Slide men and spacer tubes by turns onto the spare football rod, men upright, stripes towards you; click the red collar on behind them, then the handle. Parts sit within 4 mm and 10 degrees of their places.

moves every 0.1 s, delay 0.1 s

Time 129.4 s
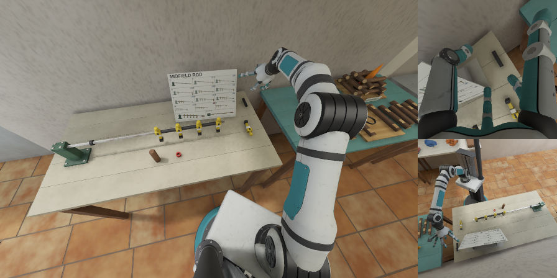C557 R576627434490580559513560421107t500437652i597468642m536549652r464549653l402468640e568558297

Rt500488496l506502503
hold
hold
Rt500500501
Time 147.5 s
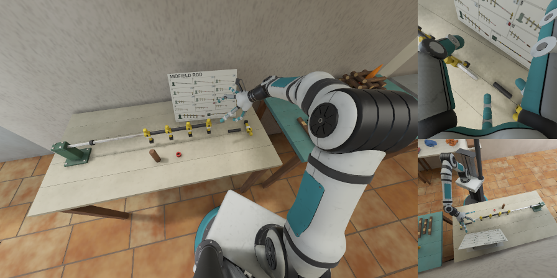C557 R533640390441576528577563489120t500430646i611464631m539554647r461554647l387463629e563544283

R505508497498495499500t500508500m493491500r507491500
R505509497498494500500t500507500m493490500r507490500
R506510497498494500500t500508500m493490500r507490500
R506511497498494499500t500508500m493490500r507490500
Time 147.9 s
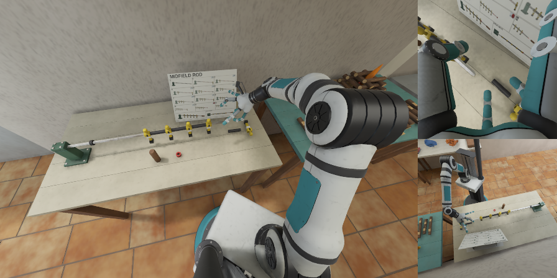C557 R534644389440577522578562492099t500438646i611464631m532545647r468545647l387463629e564547286

R506511496498493499500t500509500m493490500r507490500
R507511495498493499500t500510500m497496500r503496500
R508511495498494500500t500510500m497496500r503496500
R508512495497494500500t500511500r502497500
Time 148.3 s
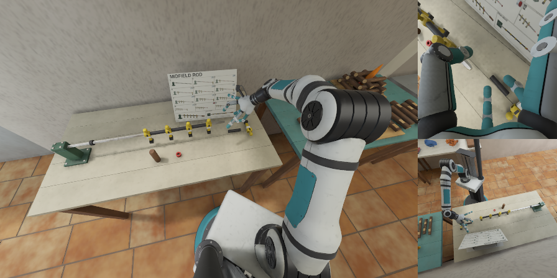C557 R537649388439578514579561498074t500448646i611464631m524534647r476534647l387463629e565550290

R507511495497494499500t500501500r501498500
R506511495498494499500t500509498i499500500m494491497r506491497l502501502
R506510495499495500500t500501500i501500499m500499500r500499500l500500499
R506510495498495500500t500504500
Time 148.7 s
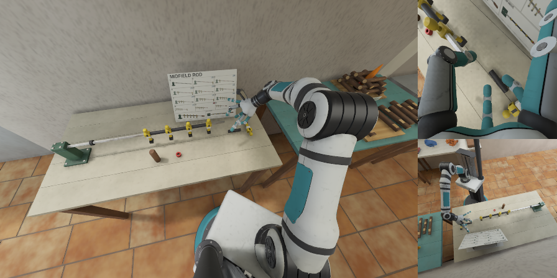C557 R540655385439579505579561504062t500457646i611464631m522530646r478530646l388463629e567554294

R506509496498495499500t500503500m500499500r501499500l499500500
R505509496498495499500t500502501i504499496m501502501r499502501l499500499
R504508496499496500500m501502500
R504507496499496500500
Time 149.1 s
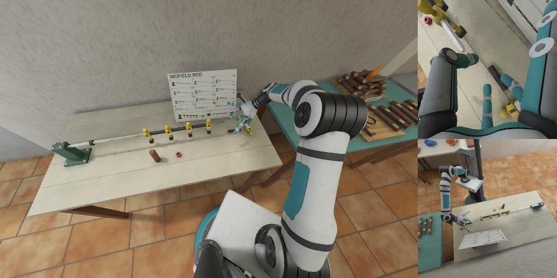C557 R542660384440580498579560508056t500463646i610464632m521528646r479528646l388463629e568558298

R503507496499496500500i502499498
R502507497499497500500
R502506497499497499500
R502505497i504499496
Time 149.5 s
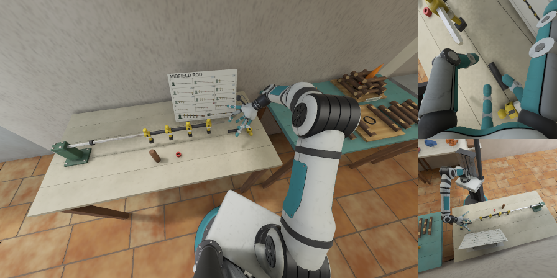C557 R543663383440580494579561511059t500462647i610464632m522531646r478530647l388464629e569561300

R501504498499499500500
R500504498499499500500
R500503498500499500500
R500502498
